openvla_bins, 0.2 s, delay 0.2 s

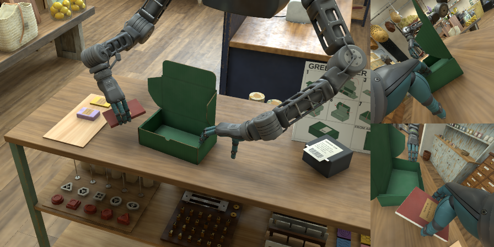R -232 -43 1503, 12 73 67, 48 55 -69, 85, tips 15 -2 125, 21 98 126, 4 98 125, -12 98 122. L 117 80 1417, -30 70 65, 83 53 -18, 96, tips 16 12 123, 21 -105 124, 4 -107 125, -13 -107 122. Base. Camera 1776, 1 -82 -57

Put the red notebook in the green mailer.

154 128 124 132 109 106 186 128 128 128 128 128 128 128 128 128 128 128 128 128 128 128 128 128 128 232 128 128 128 128 128 128 128 128 128 128 128 128 128 128 128
